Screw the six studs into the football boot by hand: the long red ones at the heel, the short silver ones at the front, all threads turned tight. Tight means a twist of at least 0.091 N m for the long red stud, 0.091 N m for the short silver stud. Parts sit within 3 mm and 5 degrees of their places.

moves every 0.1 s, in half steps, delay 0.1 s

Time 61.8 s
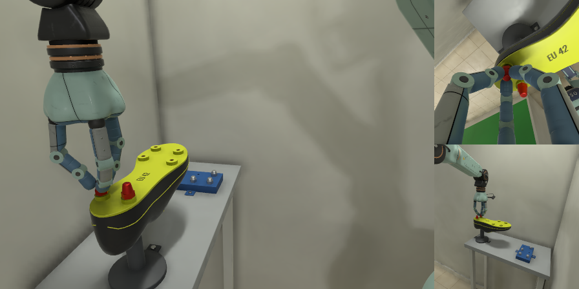C520 R458545337500600500598500521010t500487647i512507647m489506647e544470329

R500500500502386499500
R500500500500382500500t500498500
R501500502500382500500i501501500m499501500
R501500502500382500500m499501500
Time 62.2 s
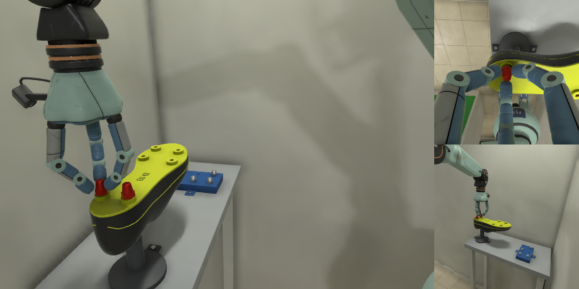C520 R458545337500600500548500587018t500483646i515508647m485508647e544470329

R500500500499380498500t500499500
R499500498499382498500
R500500500500382500500
R500500500500382500500
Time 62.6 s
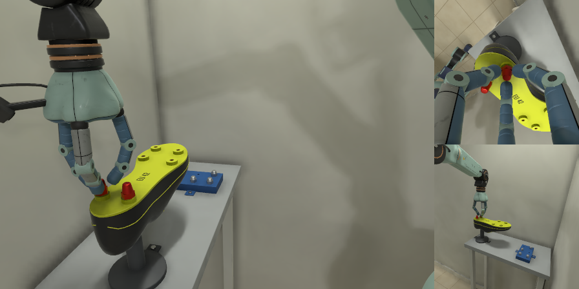C520 R458545337500600500472500596019t500483646i515509647m485508647e543470329

R500500500500382500500
R500500500500382500500
R500500500502382499500
R500500500502380499500
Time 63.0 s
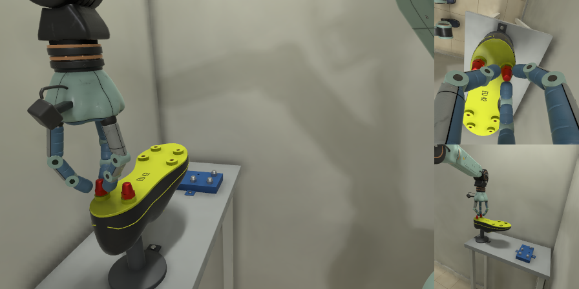C520 R458545337500600500404500528019t500482646i515509647m485508647e544470329

R500500500500380500500
R500500500500382500500
R500500500500382500500
R500500500500382500500
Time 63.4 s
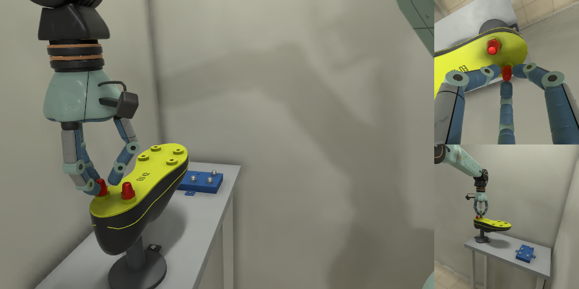C520 R458545337500600500419500442019t500482646i515509647m485508647e544470329

R500500500502382499500
R500500500502382499500
R500500500500382500500
R500500500500382500500
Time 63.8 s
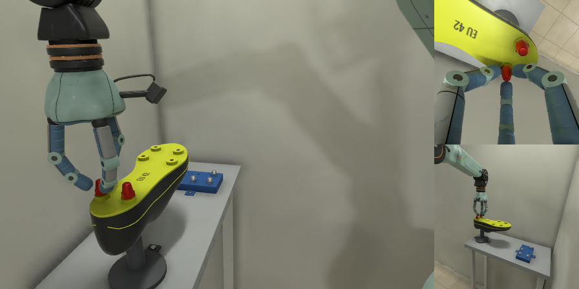C520 R458545337500600500494500400019t500482646i515509647m485508647e544470329

R500500500500382500500
R500500500500380500500t500505500i495497500m505497500
R500500500502382499500
R500500500502390499500i495497500m505497500
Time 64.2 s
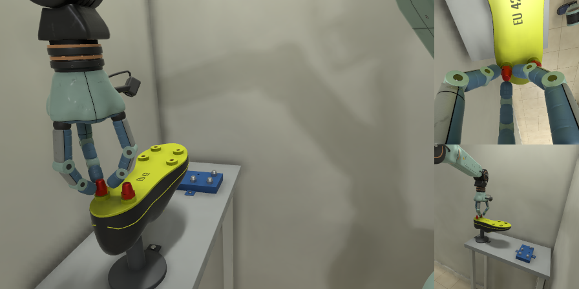C520 R458545337500600500575500434015t500484647i514508647m486508647e543470329

R500500500500432500500t500505500i495497499m506497499
R500500500500476500500t500501500i498499499m503499499
Rt500505497i493495495m508497495
Rt500509495i487492492m514493492
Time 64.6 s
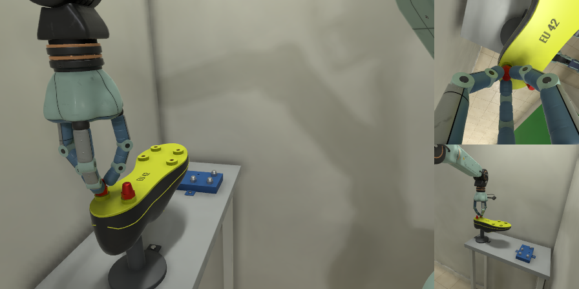C520 R458545337500600500595500470010t500487647i511507647m489506648e543470329

R500502500498508501500t500512494i485490490m516492490
R500500500498550501500
R500500500500594500500
R500500500500616500500
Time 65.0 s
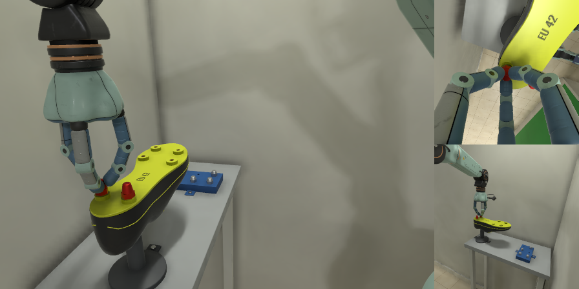C520 R458546337500600500584500446007t500488646i510505646m490505646e544470329

R500500500500618500500
R500500500500618500500i485492491
R500500500500620500500
R501500502500618500500
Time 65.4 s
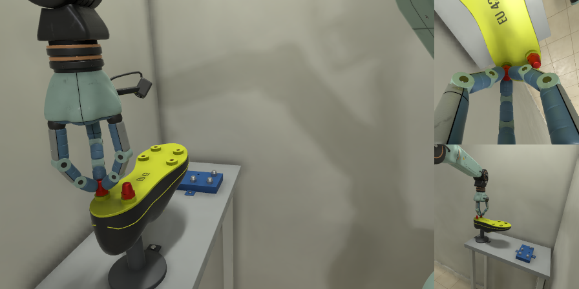C520 R458546337500600500510500401007t500488646i510505646m490505646e544470329

R501500502500618500500
R500500500500618500500
R500500500500618500500
R500500500498620501500
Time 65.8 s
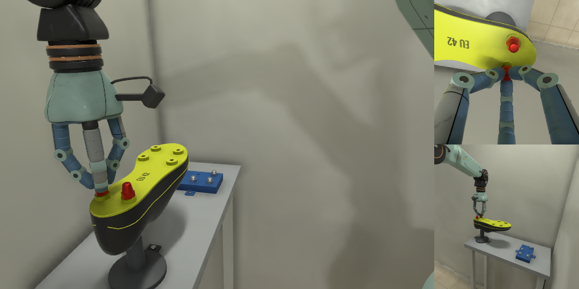C520 R458546337500600500429500430007t500489646i510506646m490506646e543470329

R500500500498620501500
R500500500500618500500
R500500500500618500500
R500500500500618500500
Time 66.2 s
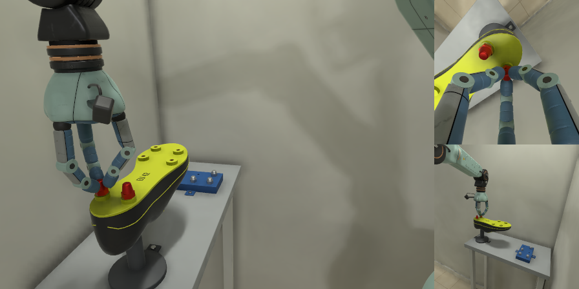C520 R458546337500600500401500512007t500489646i510505646m490505646e543470329

R500500500500620500500
R500500500501620502500
R500500500501618502500
R500500500498618501500
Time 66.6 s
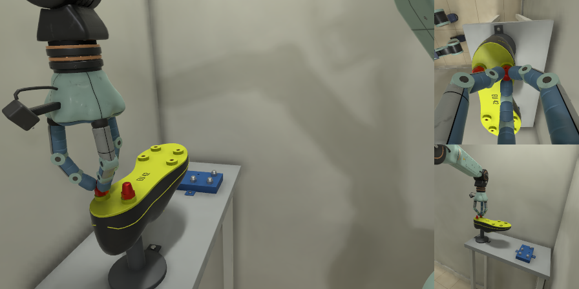C520 R458546337500600500448500585007t500489646i510505646m490505646e543470329

R500500500498620501500
R500500500500618500500
R500500500500618500500
R500500500500618500500
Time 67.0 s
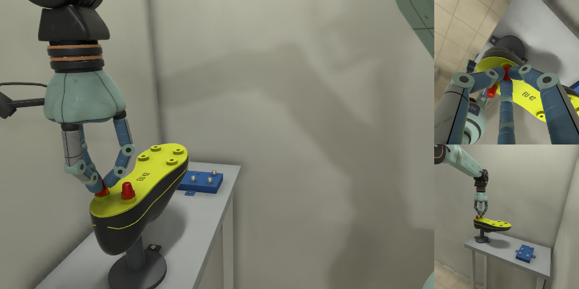C520 R458546337500600500524500597007t500489646i510505646m490505646e543470329

R500500500500620500500
R500500500500620500500
R500500500501612502500t500508496i488494494m511494494
R500500500501568502500t500503499i496498498m504498498
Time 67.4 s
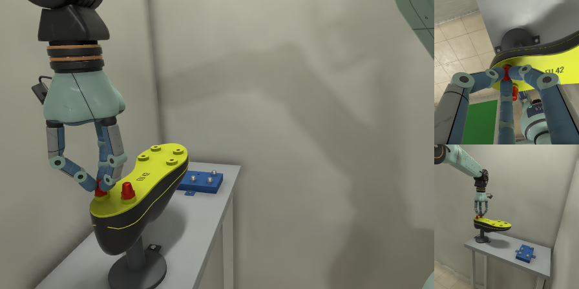C520 R458546337500600500595500532007t500489646i510505646m490505646e544470329

R500500500500512500500t500499500i501500500m499501500
R500500500499452498500t500497500i503502500m497502500
R500500500502408499500t500495500i504502500m496502500
R500500500500388500500t500493500i505503500m494504500
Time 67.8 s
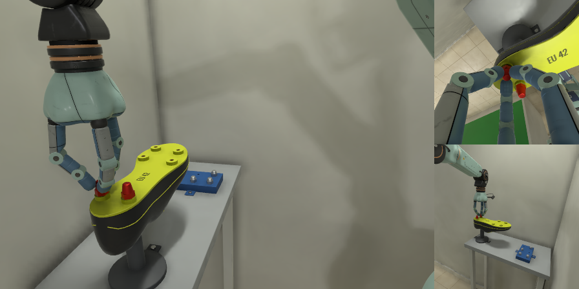C520 R458546337500600500593500538012t500486646i512507647m488507647e544470329

R500500500500384500500t500495500m496503500
R498500501500386500500t500498500m497502500
R500500500500384500500
R500500500500386500500
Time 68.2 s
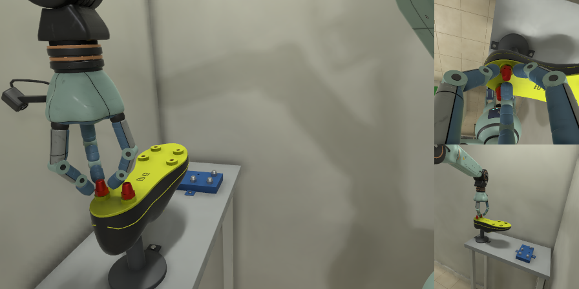C520 R458546337500600500530500595022t500481647i517509647m484510647e544470329

R500500500500386500500
R500500500502384499500
R500500500502384499500
R500500500500384500500
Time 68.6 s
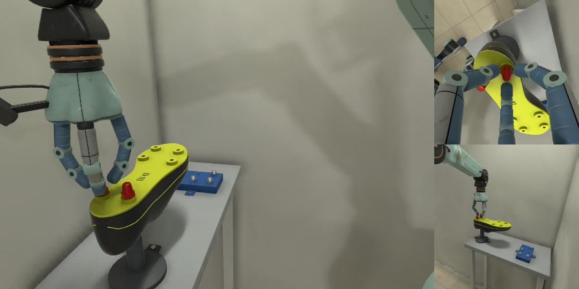C520 R458546337500600500447500585023t500481647i517510647m483510647e543470329

R500500500499386498500
R500504500499386498500
R500508500500384500500
R500510500500386500500
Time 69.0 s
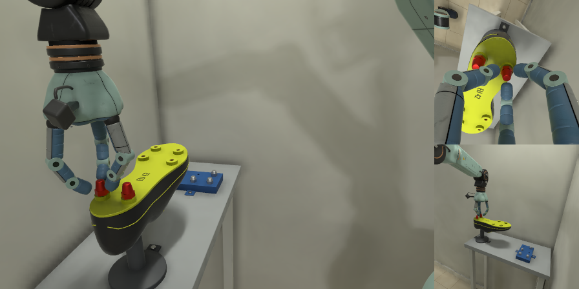C520 R458546337500600500401500513023t500481647i517510647m483510647e543470329

R500510500500386500500
R500510500500384500500
R500506500502392499500
R500502500502432499500
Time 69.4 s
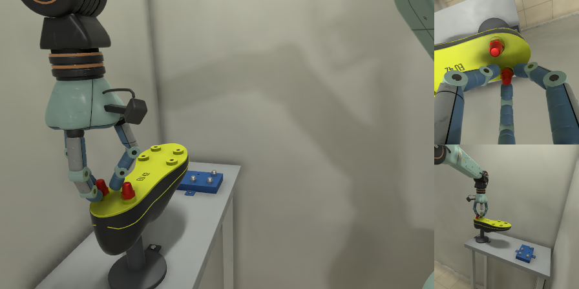C520 R458548337500600500425500434023t500481647i517510647m483510647e543471329

R500500500500476500500
hold
hold
R500500500500516500500
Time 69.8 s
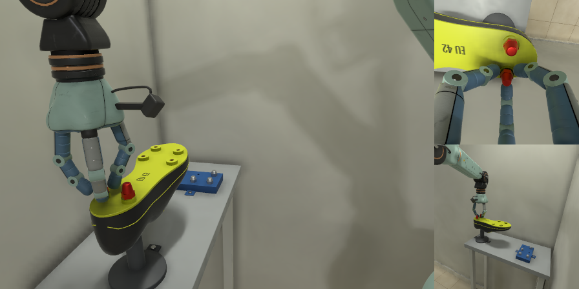C520 R458548337500600500440500420023t500481647i517510647m483510647e543471329

R500500500500528500500t500505500i495497500m504497500
R500500500500520500500
R500500500500508500500t500505500i495497500m504497500
Rt500505500i495497500m505497500
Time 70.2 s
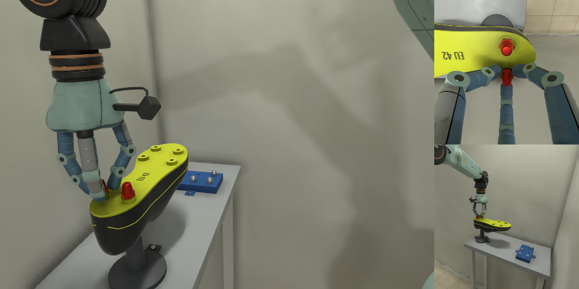C520 R458548337500600500430500429015t500485647i513508647m486508647e543471329

Rt500500499i499500499m503499500
Rt500505497i492496495m507496496
Rt500510494i485492491m513493491
Ri486492492m513493492
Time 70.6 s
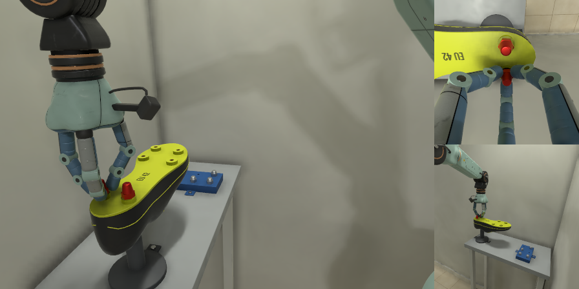C520 R458548337500600500429500429012t500486646i512507647m488507646e543471329

R500500500m512493493
Rt500509496
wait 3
R500500500500506500500
R500500500500514500500
R500500500500532500500
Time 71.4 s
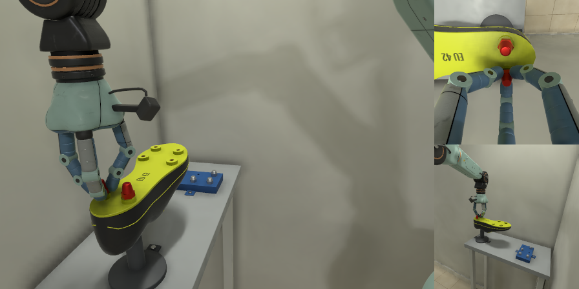C520 R458548337500600500427500432011t500487646i512506646m488507646e543471329

R500500500500554500500
R500500500500574500500
R500500500500590500500t500510495m512493493
R500500500501596502500t500511495i485491491m514492492
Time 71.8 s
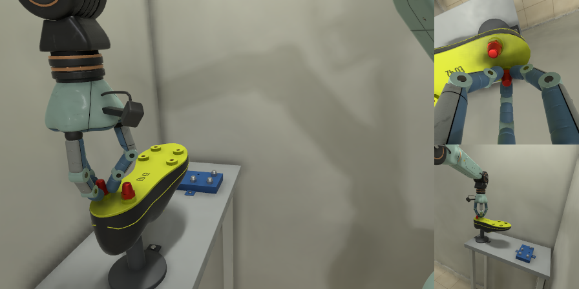C520 R458548337500600500404500471011t500487646i512506646m488507646e543471329

R500500500501600502500t500513494i483490490m516491490
R500500500500600500500t500513493i482490489m516490490
R500500500498600501500
R500498500498598501500
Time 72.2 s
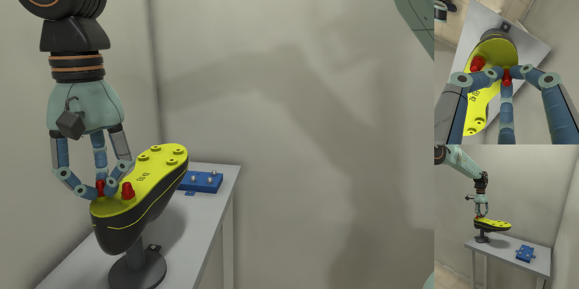C520 R458548337500600500410500544011t500487646i512506646m488507646e543471329

R500500500500598500500
R500500500500598500500
R500498500500596500500
R500498500500582500500t500511495i485492492m513491492
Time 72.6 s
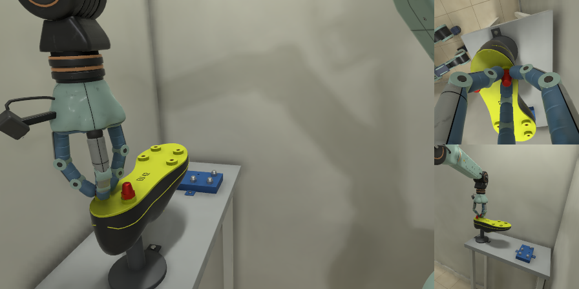C520 R458548337500600500463500593011t500487646i512505646m489507646e543471329

R500500500500564500500t500509496i486495493m510491494
R500500500501544502500i484496492m509489493
R497500500500526500500t500512494i481497491m510487492
R497500500500512500500t500513493i479496489m511486491
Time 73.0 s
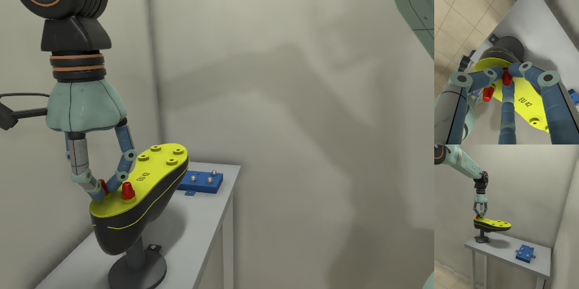C520 R458548337500600500505500600012t500486646i514503647m490509646e543471329

Rt500514493i478496489m512485490
hold
Ri478496489m512484490
Rt500510495i485495492m509488493
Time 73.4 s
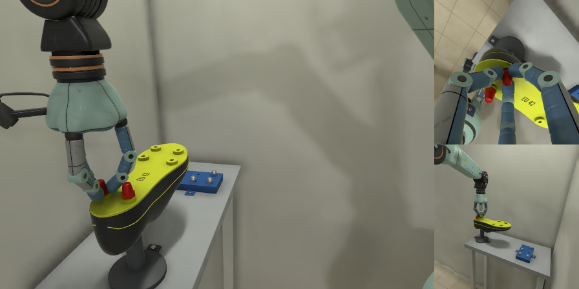C520 R458548337500600500508500600011t500487646i513504647m490509646e543471329

Rt500503499i494499498m503496498
R498498501500498500500t500499500i501500500m499501500
R498490501t500497500i503502500m497502500
R500482500500498500500t500496500i503502500m497502500
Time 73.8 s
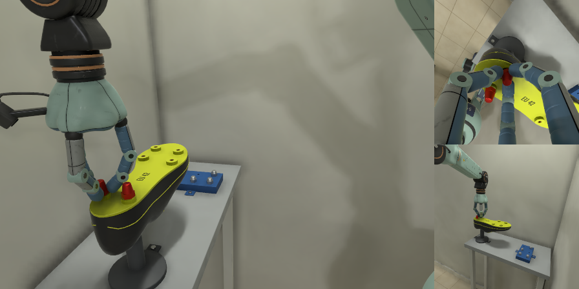C520 R458548337500600500507500600014t500485647i515504647m489509646e543470329

R500474500
R500470500i502503500m497500500
R500480500i500503500
Rm498499500
